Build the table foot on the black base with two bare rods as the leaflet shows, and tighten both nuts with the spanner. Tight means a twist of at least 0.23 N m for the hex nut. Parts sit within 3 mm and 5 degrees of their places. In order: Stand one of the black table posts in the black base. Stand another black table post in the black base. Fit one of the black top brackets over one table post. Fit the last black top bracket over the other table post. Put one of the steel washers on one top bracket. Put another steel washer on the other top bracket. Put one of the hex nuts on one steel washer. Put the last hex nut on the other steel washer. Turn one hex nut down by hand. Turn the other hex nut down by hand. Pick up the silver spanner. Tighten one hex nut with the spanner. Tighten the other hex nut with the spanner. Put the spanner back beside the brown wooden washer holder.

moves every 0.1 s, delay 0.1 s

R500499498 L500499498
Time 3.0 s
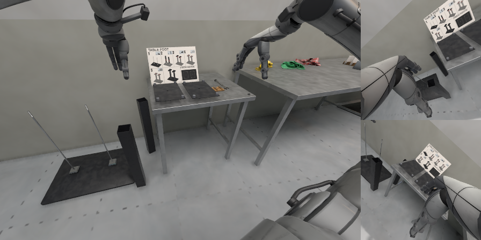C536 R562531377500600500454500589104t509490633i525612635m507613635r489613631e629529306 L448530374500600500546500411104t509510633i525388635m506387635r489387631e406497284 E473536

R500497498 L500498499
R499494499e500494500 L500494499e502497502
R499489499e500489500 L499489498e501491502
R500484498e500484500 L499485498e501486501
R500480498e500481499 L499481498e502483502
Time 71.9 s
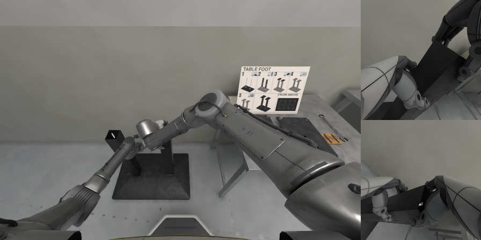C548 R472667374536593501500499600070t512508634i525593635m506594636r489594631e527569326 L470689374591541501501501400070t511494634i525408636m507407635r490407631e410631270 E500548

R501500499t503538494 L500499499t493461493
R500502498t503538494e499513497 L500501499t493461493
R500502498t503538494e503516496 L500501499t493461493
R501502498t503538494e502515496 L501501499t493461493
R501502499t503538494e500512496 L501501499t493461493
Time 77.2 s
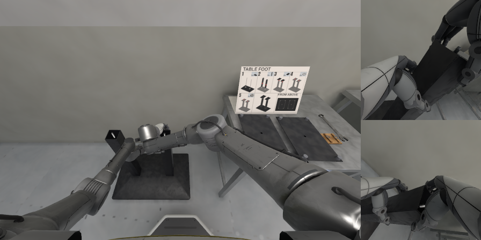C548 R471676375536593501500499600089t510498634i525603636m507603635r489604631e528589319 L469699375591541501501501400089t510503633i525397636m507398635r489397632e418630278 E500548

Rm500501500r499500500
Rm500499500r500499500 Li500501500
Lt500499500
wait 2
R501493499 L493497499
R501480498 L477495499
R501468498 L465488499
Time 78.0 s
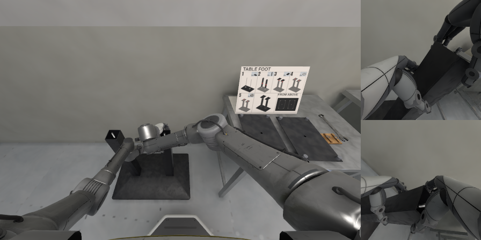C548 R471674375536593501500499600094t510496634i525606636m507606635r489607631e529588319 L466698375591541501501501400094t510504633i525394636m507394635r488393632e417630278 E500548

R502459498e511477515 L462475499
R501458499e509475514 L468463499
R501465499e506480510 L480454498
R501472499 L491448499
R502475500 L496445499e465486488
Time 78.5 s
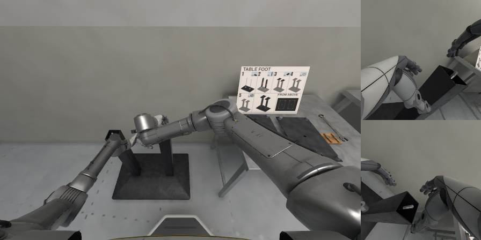C548 R471655375536593502499498600094t510496634i525606636m507606635r489607631e535578327 L450681375591541501501501400094t510504633i525394636m507394635r488393632e401628270 E500548

R503477499500498500500 L499447498502501500500e468485493
R507478497499494502500 L502449497506504501500
R512482494499490504500 L504458496509507503500
R516487493499486505500 L507472495512509505500
R518492493499484505500 L509483494513511505500
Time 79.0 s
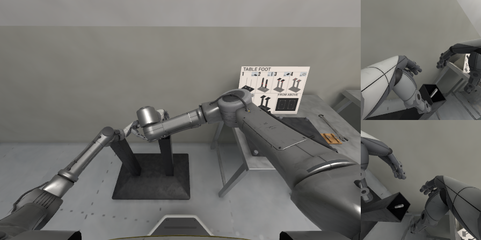C548 R474644373532595505488499599094t510496634i525606636m507606635r489607631e545571331 L450657374589545499494510401094t510504633i525394636m507394635r488393632e385620265 E500548

R518494493499484505500e541489504 L509487494514511505500
R518494492499484506500 L508488494514511505500
R518494492499484506500 L509488494514511505500
R518494493499484506500 L509488494513511505500
R518494493499483506500 L509488494513511506500
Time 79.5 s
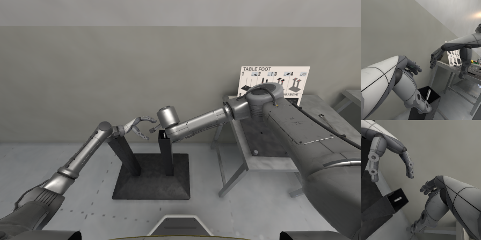C548 R483641370520597512459497591094t510496634i525606636m507606635r489607631e567566333 L454651371583555494472533410094t510504633i525394636m507394635r488393632e386620266 E500548

R518495493498483506500 L509488494514510506500
R519495493498484506500e538491492 L509488493514510506500
R519495493499484506500e536491491 L509489493513511506500
R518495492499483506500 L509489493513511506500
R518495493499483506500 L509488493513511505500
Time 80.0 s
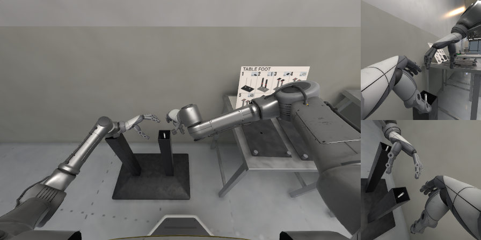C548 R491638367506599514433493574094t510496634i525606636m507606635r489607631e588561329 L458645368575566494451550429094t510504633i525394636m507394635r488393632e386619269 E500548

R519494493499484506500 L509488494514511505500
R519495493499484506500 L509489494514510506500
R518495494498483506500 L509489493513510506500
R518495494498483506500 L508488492513511506500
R518495494499484506500 L508488493513511505500
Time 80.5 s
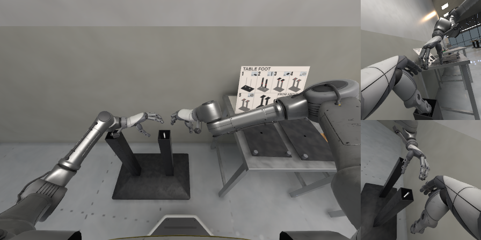C548 R500636363491599512414486550094t510496634i525606636m507606635r489607631e604556323 L462640365566575499433558454094t510504633i525394636m507394635r488393632e386618272 E500548

R518495494499484506500 L508489493513511505500
R518495494499483506500 L508489493514510506500
R516495495499484505500 L508489493513510506500
R514496495498487504500 L507491494510509505500
R511497497498491503500 L505494496507506503500
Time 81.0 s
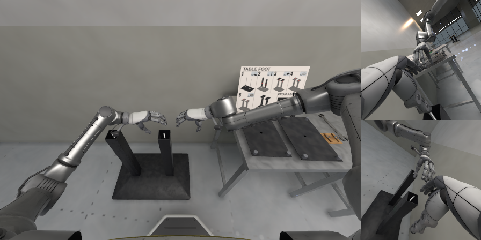C548 R508633360478597507405477523094t510496634i525606636m507606635r489607631e611546319 L466635362558581506420558483094t510504633i525394636m507394635r488393632e385616276 E500548

R506498498499496502500 L502497497
L501498498501501500500
hold
hold
hold
hold
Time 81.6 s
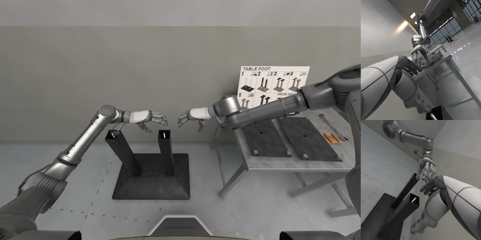C548 R510632360476597504405475518094t510496634i525606636m507606635r489607631e611542319 L467634361557582508419557489094t510504633i525394636m507394635r488393632e385615277 E500548

R499501500 L500500499
hold
hold
hold
L500499499 B500498500
B501492500
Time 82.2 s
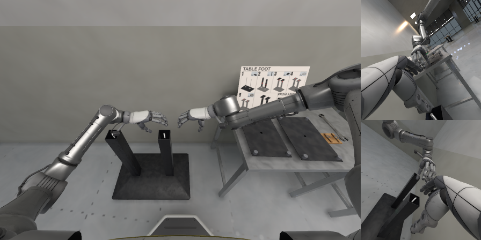C548 R510633360476597504405475518094t510496634i525606636m507606635r489607631e610543320 L467634361557582508419557489094t510504633i525394636m507394635r488393632e385615277 E500548

B501482500
B502472500
B502463500
B503455500
B504448500
